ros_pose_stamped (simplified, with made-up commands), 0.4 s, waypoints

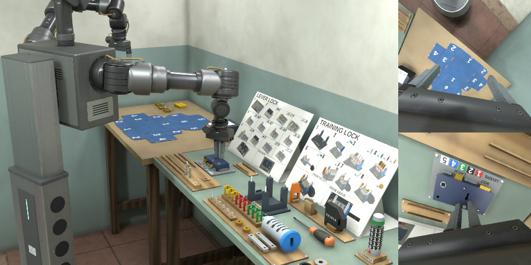R 543 -329 849, 0 0 -100, -13 99 0, 15. L 562 293 1158, 0 0 -100, 0 100 0, 110. Base. Camera -1047 -1542 1609, 73 61 -31, 64 -77 0
right_pose: {position: {x: 0.5430, y: -0.3292, z: 0.8489}, orientation: {x: 0.066, y: -0.998, z: -0.001, w: 0.001}}
right_gripper: {position: 0.0149}
left_pose: {position: {x: 0.5616, y: 0.2927, z: 1.1584}, orientation: {x: 0.000, y: -1.000, z: 0.000, w: 0.001}}
left_gripper: {position: 0.1100}
base: {forward: 0.0000, left: 0.0000, turn_left: 0.000}

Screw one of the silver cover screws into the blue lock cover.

right_pose: {position: {x: 0.5425, y: -0.3295, z: 0.8488}, orientation: {x: 0.494, y: -0.870, z: 0.000, w: -0.002}}
left_pose: {position: {x: 0.5614, y: 0.2927, z: 1.1586}, orientation: {x: 0.000, y: -1.000, z: 0.000, w: 0.000}}
